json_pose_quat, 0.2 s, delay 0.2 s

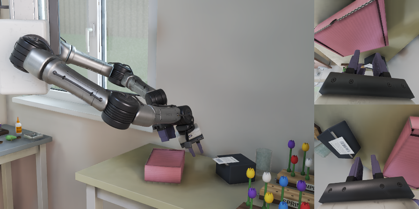R 663 -157 1056, 45 13 -89, -89 9 -44, 24. L 568 -37 1078, 30 -22 -93, 76 64 9, 36. Base. Camera 268 -1652 1573, 15 97 -21, 99 -15 2
{"right": {"position": [0.663, -0.157, 1.056], "rotation": [0.214, -0.664, 0.708, -0.108], "gripper": 0.024}, "left": {"position": [0.568, -0.037, 1.078], "rotation": [0.185, 0.421, 0.887, -0.038], "gripper": 0.036}, "base": [0.000, 0.000, 0.000]}

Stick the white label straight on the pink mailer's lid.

{"right": {"position": [0.669, -0.204, 1.047], "rotation": [0.390, -0.681, 0.589, -0.191]}, "left": {"position": [0.592, -0.055, 1.078], "rotation": [0.069, 0.633, 0.771, -0.029], "gripper": 0.000}}
